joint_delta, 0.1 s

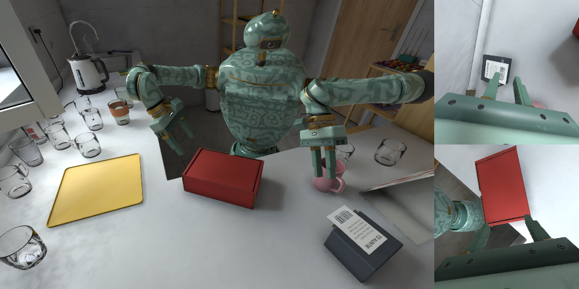R joints 126 37 -91 81 -86 104 -79, 589 -129 970, -13 47 -87, 99 8 -10, 74. L joints 147 52 -111 122 -140 109 -16, 573 284 972, 55 31 -78, -54 -58 -61, 30. Torso joints 141. Base. Camera 1037 171 1369, -73 -31 -61, -38 92 -1

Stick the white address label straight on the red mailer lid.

R502499499502497499503500 L487461434486405540558500 B500500500
